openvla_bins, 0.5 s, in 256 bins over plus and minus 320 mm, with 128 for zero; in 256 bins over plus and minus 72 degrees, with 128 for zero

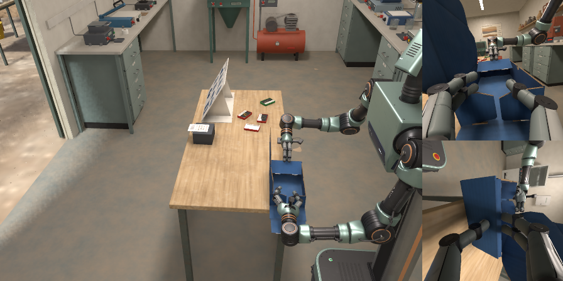R 373 104 1754, -11 86 -49, -8 -50 -86, 19, tips 0 -14 143, 12 22 147, -12 22 146. L 333 228 1552, 13 -57 81, 98 18 -3, 48, tips 0 32 145, 12 -34 147, -12 -32 146. Base. Camera 1955, -4 -83 -56

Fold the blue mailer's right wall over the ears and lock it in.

128 133 132 126 128 128 25 128 127 128 128 128 128 128 128 128 128 128 128 128 128 128 104 128 128 128 128 128 128 128 128 128 128 128 128
